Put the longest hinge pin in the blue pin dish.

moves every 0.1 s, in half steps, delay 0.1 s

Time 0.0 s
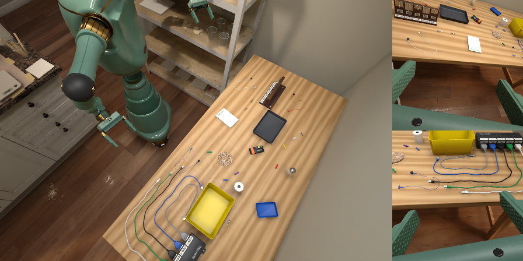C565 R412723338564552443446478419110e402631344 L515695523544551426421484441110e430687597

hold
B501499499
B504496498
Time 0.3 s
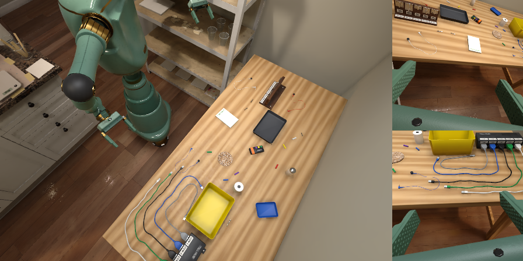C565 R412723338564552443446478419110e402631344 L515695522544551426421484441110e430687597

B508491495
B512486493
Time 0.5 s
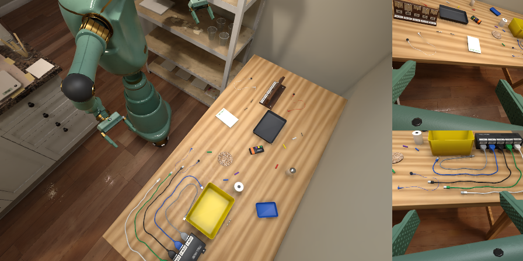C565 R412723336564552443445478419110e403631342 L516695520544551426420484442110e433687595

R502502496 L502500496 B516482490
B520478488
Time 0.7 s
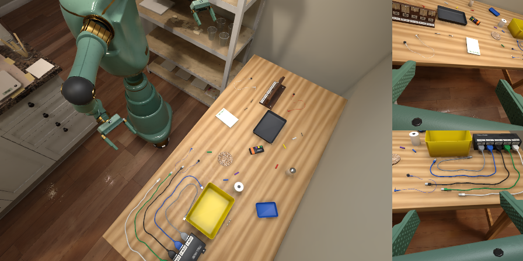C565 R413723332563552442444478420110e404631338 L520695514543551425420484443110e437687591

B523474486
B526471485
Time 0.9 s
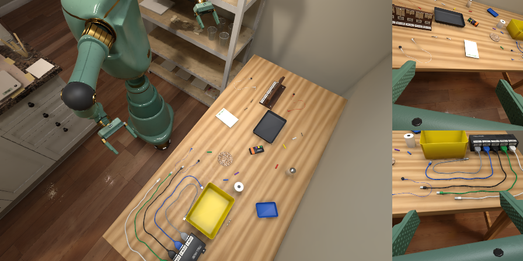C565 R415723326562552441443478421110e406631332 L525695506541551425418484445110e444687584

B529468483
B531465481
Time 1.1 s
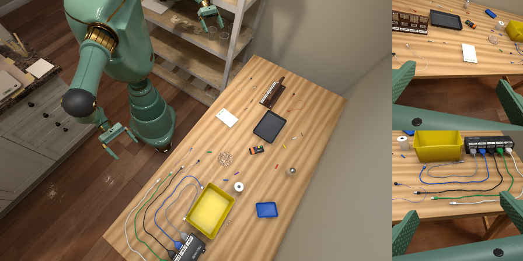C565 R417723318560552439441478422110e408631325 L531695496539551424417484447110e452687576

B533463480
B534461480
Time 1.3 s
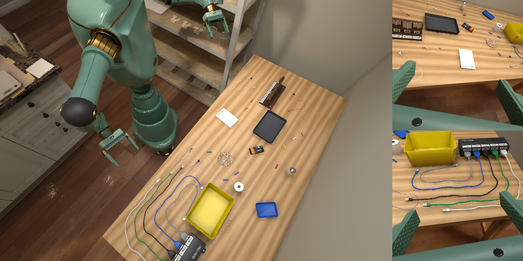C565 R419723309559552438439478424110e409631316 L538695483537551423416484449110e461687566

B534460480
B535460479
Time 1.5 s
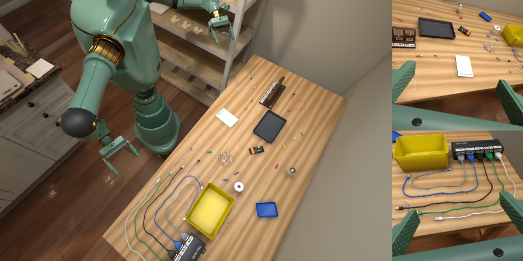C565 R420723299557552436436478426110e411631306 L545695470535551421414484451110e470687555

B535461479
B534462480
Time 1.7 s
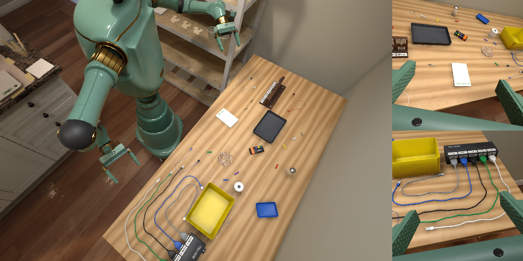C565 R421723289555552434434478428110e413631297 L552695456532551420413484454110e480687543

B532464481
B531465481
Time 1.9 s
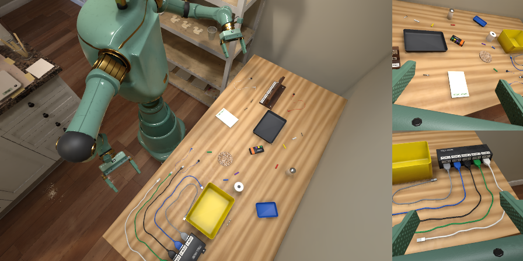C565 R423723280553552433432478430110e414631288 L558695443530551420411484457110e488687533

B528467483
B526471485
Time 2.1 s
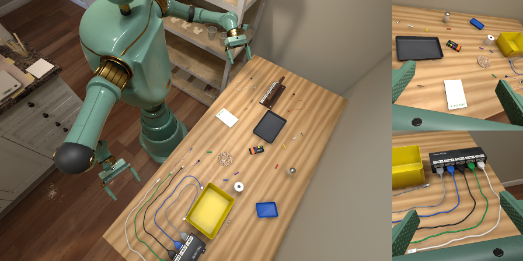C565 R423723272551552431430478432110e415631280 L562695432528551419410484459110e495687523

B523475486
B520478488
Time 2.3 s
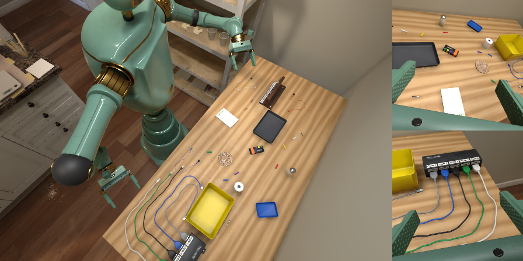C565 R423723266550552430429478433110e415631274 L566695422526551418409484461110e501687515

B516482491
B512487493
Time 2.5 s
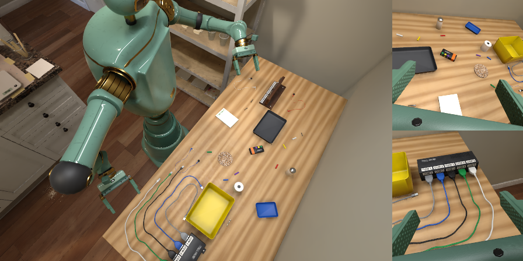C565 R424723261549552430428478434110e416631270 L568695415525551418409484462110e504687509

B508491495
hold
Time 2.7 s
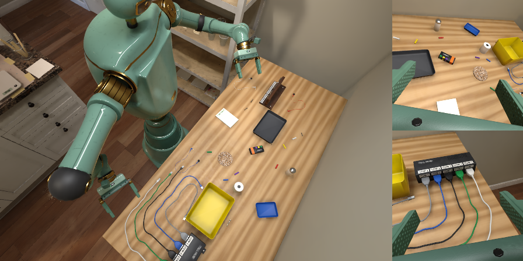C565 R424723258548552429427478435110e416631267 L570695412524551418409484463110e506687506

hold
hold
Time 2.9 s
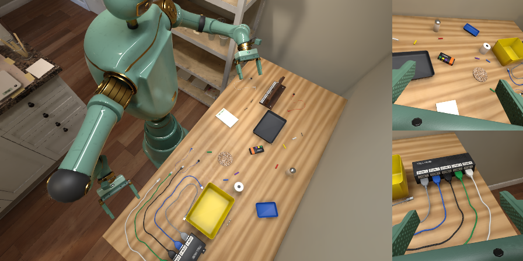C565 R424723258548552429427478435110e416631267 L570695411524551418408484463110e507687505

hold
hold
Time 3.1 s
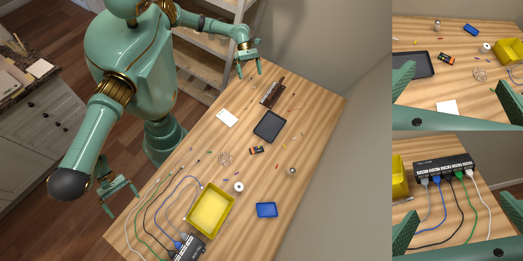C565 R424723259548552429427478435110e416631267 L570695412524551418408484463110e506687505

R494496502 L516492516498494496500
R486490506 L534484538494486490492
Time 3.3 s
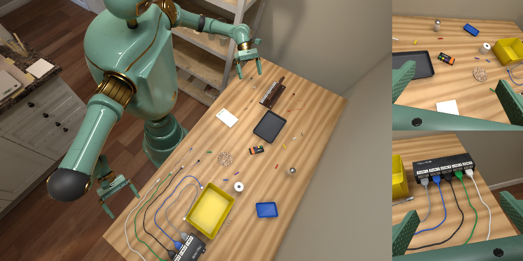C565 R423723259548552429427478435110e416631267 L571695413526551418409485462110e506687506

R478486508 L549478559490478486500
R476486508 L559476567488474482492
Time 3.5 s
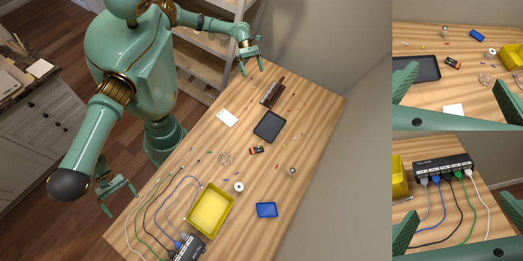C565 R421721260548552429427478435110e416630267 L576692419535546418411488455102e504686508

R474486508 L567476571488470480500
R472484508 L571480571488470482491
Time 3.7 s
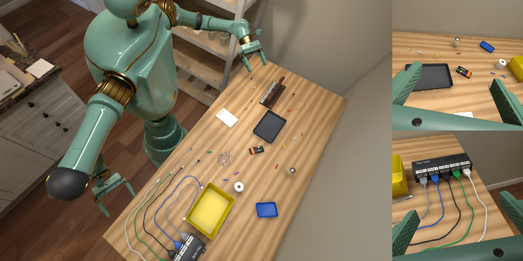C565 R418720260548552429427478435110e415630267 L583690426546540421416492447094e501687510

R470482508 L573482571488470482500
R470482510 L575484571488470480491e488524488
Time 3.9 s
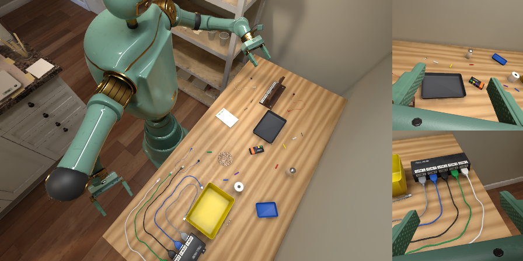C565 R415718261548552429427478435110e415630267 L590688434557533425421495438085e499688510

R470482510 L575486571488470480500e492526480
R468482508 L577490569488470482492e498526474
